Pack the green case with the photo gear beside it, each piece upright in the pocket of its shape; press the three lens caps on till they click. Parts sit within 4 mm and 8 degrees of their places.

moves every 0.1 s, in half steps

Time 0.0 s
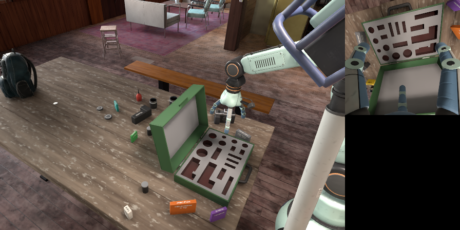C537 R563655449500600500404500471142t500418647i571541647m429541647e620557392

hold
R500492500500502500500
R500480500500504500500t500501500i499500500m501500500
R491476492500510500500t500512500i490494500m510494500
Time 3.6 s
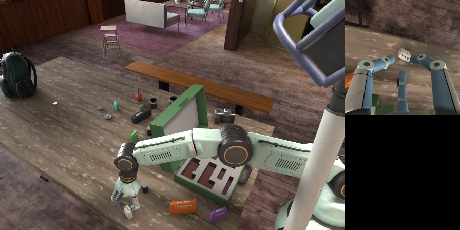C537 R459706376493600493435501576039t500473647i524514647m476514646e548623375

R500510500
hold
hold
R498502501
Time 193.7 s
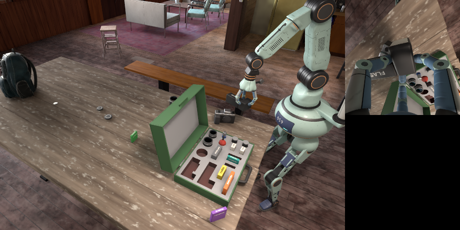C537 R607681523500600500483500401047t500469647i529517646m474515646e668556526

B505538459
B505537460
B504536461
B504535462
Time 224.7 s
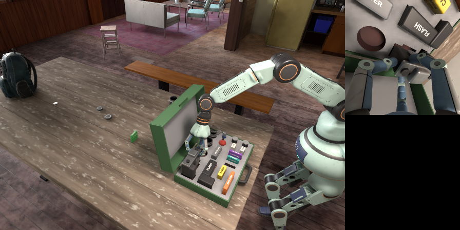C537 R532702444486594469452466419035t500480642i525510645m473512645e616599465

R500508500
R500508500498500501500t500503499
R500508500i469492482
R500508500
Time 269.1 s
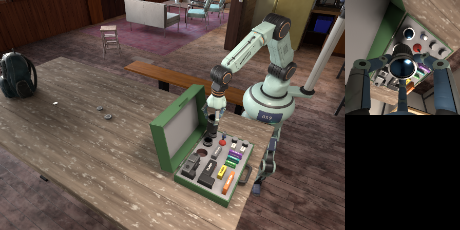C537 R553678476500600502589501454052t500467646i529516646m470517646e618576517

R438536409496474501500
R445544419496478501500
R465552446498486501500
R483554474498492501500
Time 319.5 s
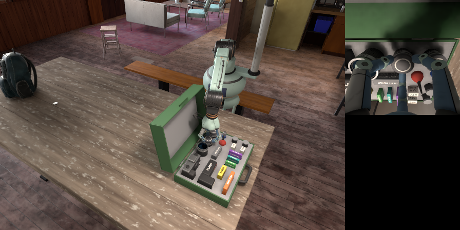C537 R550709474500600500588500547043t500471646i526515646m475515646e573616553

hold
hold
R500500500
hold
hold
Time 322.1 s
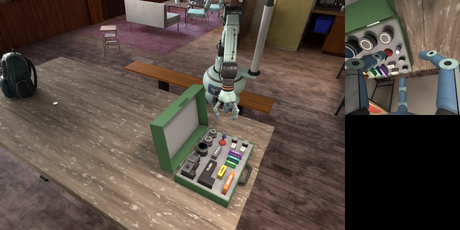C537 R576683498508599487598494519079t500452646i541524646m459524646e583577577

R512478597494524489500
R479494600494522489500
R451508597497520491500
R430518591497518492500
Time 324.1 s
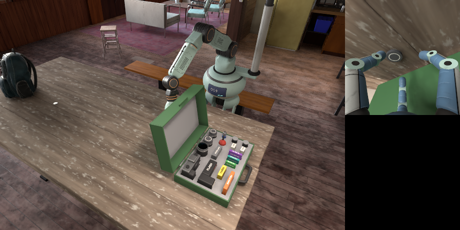C537 R504711501511594467596481477079t500452646i541524646m459524646e546599576

R480522416494504502500
R488520441494504502500
R495522461496504501500
R501518478
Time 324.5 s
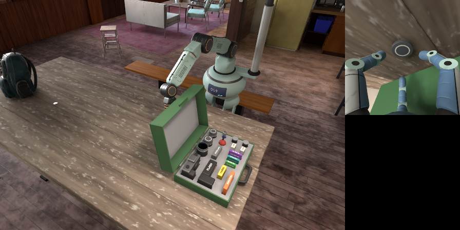C537 R501716491509593465595481475079t500452646i541524646m459524646e544612570

R502508493498502501500
hold
hold
R501502497
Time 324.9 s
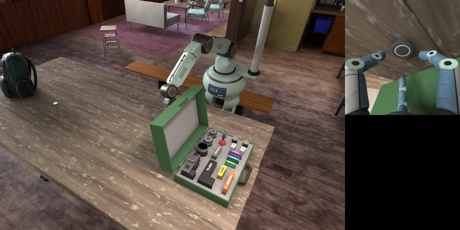C537 R502717490509593464595481475079t500452646i541524646m459524646e544612570

R503520490
R505536484
R505538484
R504528488498498501500
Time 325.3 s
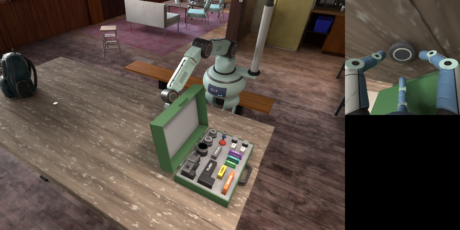C537 R502723487509593464595481475079t500452646i541524646m459524646e544618568

R502514493
hold
R500500500
Rt500506500i495497500m505497500
Rt500512500i490494500m510494500
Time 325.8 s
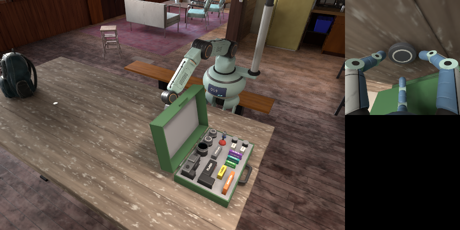C537 R503724487509593463595481476077t500454647i540523646m460523646e543620567

Rt500512500i490494500m510494500
Rt500512500i490494500m510494500
Rt500499500i501500500m510494500
Rt500502499i499498499m504498500
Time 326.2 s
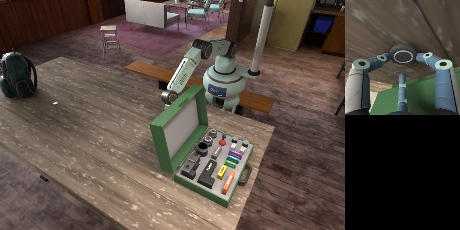C537 R503724487509593463595481476057t500463647i534522647m472516646e543620567

Rt500507498i493493498m503498499
Rt500513497i485490496m508496496
Rt500515495i481488494m512493494
Rt500514496i483486494m510494496
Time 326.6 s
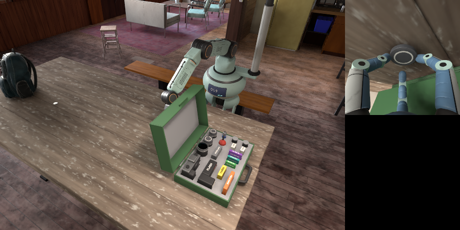C537 R503724487509593463595481476048t500465646i530523646m481511643e543620567

Rt500516496i485483494m506496498
Rt500515496i488481495
Ri489480495
R500498500
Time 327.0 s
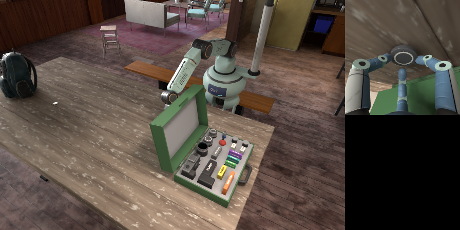C537 R503724487509593463595481476043t500465646i528524646m486508641e543620567

R499484504500502500500
R501468510
R508460529501504497500i488479494
R518458553501508497500
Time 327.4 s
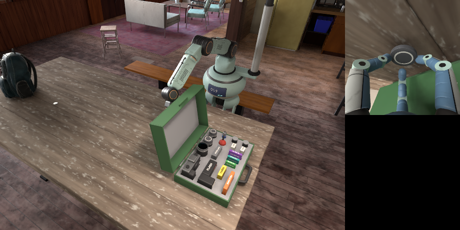C537 R503719490509593463595481474043t500465646i529523646m487508641e544613569

R528454575501512496500
R535448590501514496500
R537448597502514493500
R538448601502514493500
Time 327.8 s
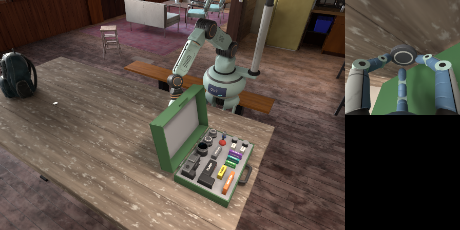C537 R510708508508592462591478464043t500465647i530523646m487508641e549591580

R538450599502514493500
R542448598504514492500i488479494
R549446593504514492500
R558444584502512493500
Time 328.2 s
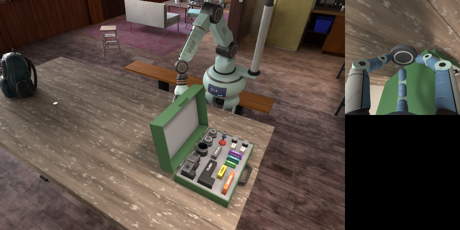C537 R519697529507592462585474454043t500465647i530522646m487508641e557574593

R570440569502512493500
R581440546503512495500
R594442515503510497500
R600448483503508497500i489479494
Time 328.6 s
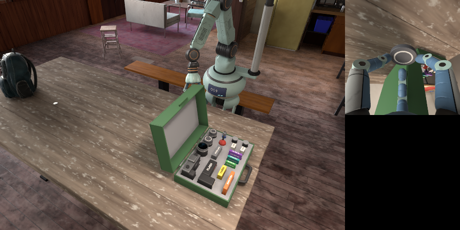C537 R537684539506592462580472447043t500465647i531522646m487508641e573561606

R599454456
R593462437502502499500
R583470421
R578476412500498500500
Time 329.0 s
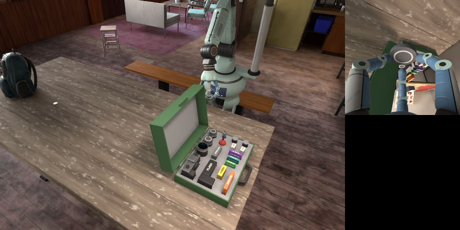C537 R557675527505593463578474444043t500465647i532521647m487508641e582558608

R567480404499498503500
R551486394499498504500
R527494387501498504500
R504504382501496504500
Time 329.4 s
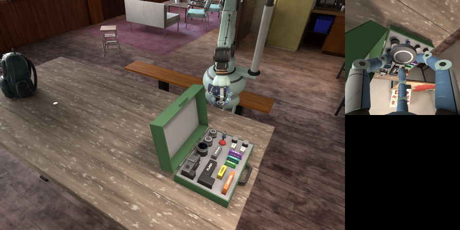C537 R567672507502593464580476445043t500465647i532521647m487508641e584563596

R480514386499496504500
R462520393500496506500
R443524401500496506500
R433530407500494506500
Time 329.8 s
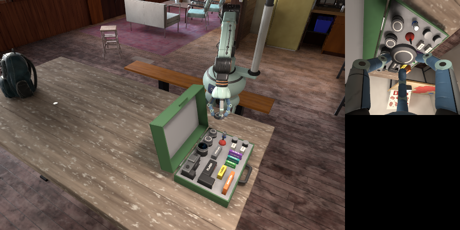C537 R562675483500594466582481447043t500465647i532521647m487508641e579577577

R429534408500494506500
R429536410500496506500
R433542415500496506500
R441546427500496506500
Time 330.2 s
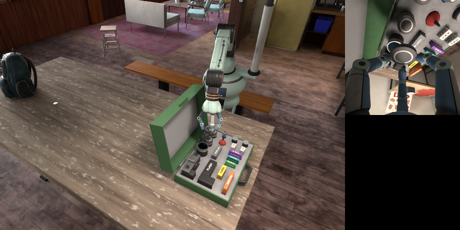C537 R548683464497595468585485450043t500465647i532521647m487508641e573599561

R458552451
R477552476
R490544491
R497538497
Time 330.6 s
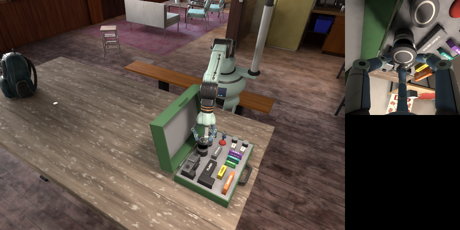C537 R540695455496595468586487451044t500465647i532521647m487508641e570614555

R500522500
hold
hold
hold
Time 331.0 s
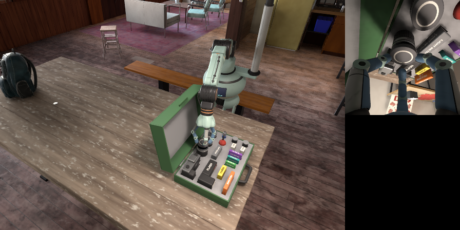C537 R540698455496594467586487451044t500465647i532521647m487508641e570615555

Rt500519494i484478492m502499499
R499502498498500501500t500520493i482476490m504498498
R499506496496500499500m504498498
R499506496496500499500t500522493i480476490m504498498
R497506499496500499500t500509498i485500497m507496498
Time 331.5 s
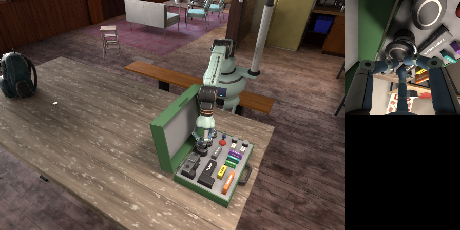C537 R540698454496594465586486451013t500484640i516499638m490505639e569615555

R500506500t500490507i506514509m488507508
R500504500t500488507
hold
hold
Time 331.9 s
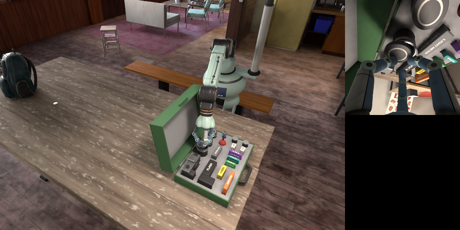C537 R540699454496593464586485451026t500480645i518510645m482511646e569614555

R500500500t500495501i504502501
Rt500494502i504502501
Ri501501500
Rt500496501
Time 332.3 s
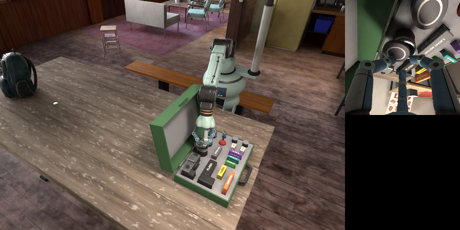C537 R540698454496593464586485451034t500476646i523513647m479512647e569614555

Rt500496501i499500500
Rt500496501
hold
hold
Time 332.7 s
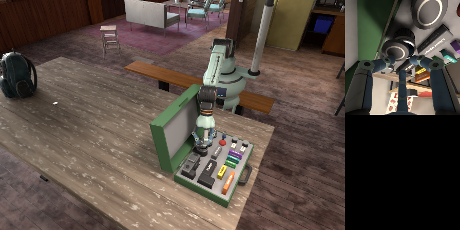C537 R540698454496593464586485451035t500474646i522513647m479512647e569614555

R499498498
R499490498t500498501
R500480500
R501474502t500502500
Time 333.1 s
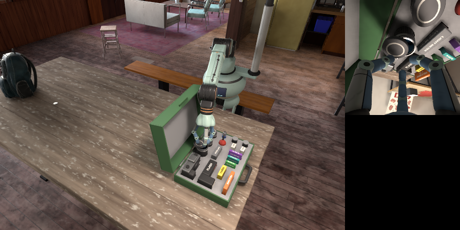C537 R540695454496593464586485451036t500472647i522513647m479512647e569613556

R500474500
R499476498t500502500
R500484500
hold
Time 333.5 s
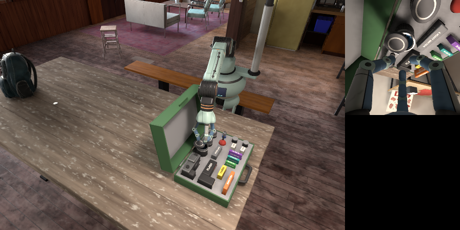C537 R540691454496593464586485451035t500474647i522513647m479512647e570611556

hold
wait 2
R500482506t500494500i506503500m494504500
R503462514503500501500t500483500i515508500m484509500
R510438522506498500500
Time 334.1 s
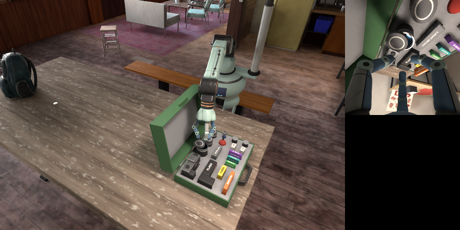C537 R540687455495593465586486451048t500467647i527516647m473516647e570608558

R516420528508496499500t500490499
R520404533510496499500
R522396539513498500500i502501500
R524396545513498500500
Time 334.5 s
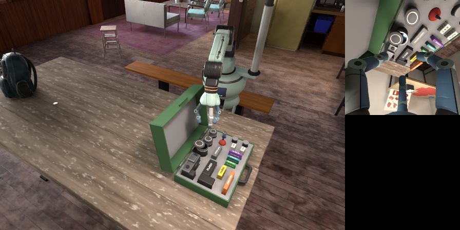C537 R544668462496596471587489452069t500457646i537521647m463521647e573596563

R526400550513496500500
R525406561512496498500
R524408572512496498500
R525416580513496500500
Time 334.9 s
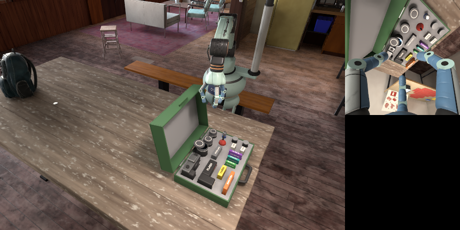C537 R550647476498598478588492454070t500457646i537521647m463521647e576582573

R526426584515496499500
R527434586516496499500
R525444580518494498500
R524466566520494497500
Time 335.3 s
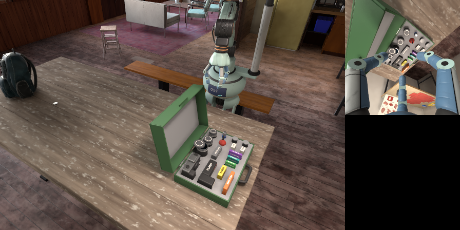C537 R555632494499599488590496456070t500457646i537521647m463521647e580570585

R520492546522494497500
R510516524516496499500
R503528509508498499500
R501520504504498499500
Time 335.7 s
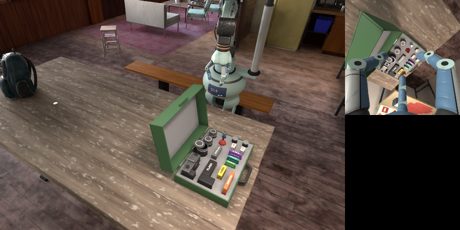C537 R558634501500600499591500459070t500457646i537521647m463521647e581570586

hold
hold
hold
B500501500
B500503502
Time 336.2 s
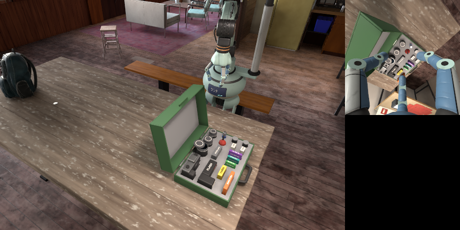C537 R558634501500600500591500459070t500457646i537521647m463521647e581570585

B501507504
B502511505
B502515506
R501500497 B502518508
